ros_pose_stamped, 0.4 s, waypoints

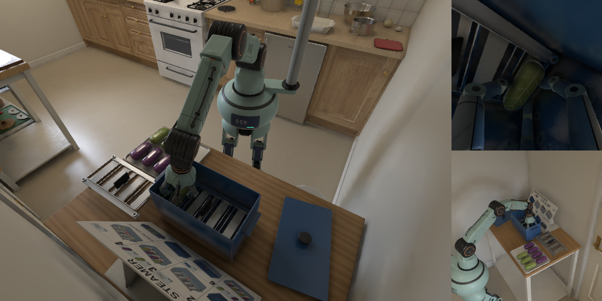R 596 -179 89, -9 -21 -97, -38 -90 22, 47, tips 0 -34 147, 26 16 146, -25 16 146. Base. Camera 1013 41 750, -68 -10 -72, -15 99 0
pose: {position: {x: 0.5962, y: -0.1787, z: 0.0893}, orientation: {x: 0.974, y: -0.197, z: -0.024, w: 0.110}}
gripper: {position: 0.0466}
thumb: {thumb_x: 0.0000, thumb_y: -0.0339, thumb_z: 0.1467}
index: {index_x: 0.0257, index_y: 0.0164, index_z: 0.1455}
middle: {middle_x: -0.0247, middle_y: 0.0161, middle_z: 0.1458}
base: {forward: 0.0000, left: 0.0000, turn_left: 0.000}

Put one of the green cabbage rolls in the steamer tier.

pose: {position: {x: 0.5962, y: -0.1787, z: 0.0893}, orientation: {x: 0.974, y: -0.197, z: -0.023, w: 0.110}}
gripper: {position: 0.0641}
thumb: {thumb_x: 0.0000, thumb_y: -0.0401, thumb_z: 0.1466}
index: {index_x: 0.0347, index_y: 0.0194, index_z: 0.1465}
middle: {middle_x: -0.0342, middle_y: 0.0203, middle_z: 0.1469}
base: {forward: -0.0005, left: -0.0001, turn_left: 0.000}
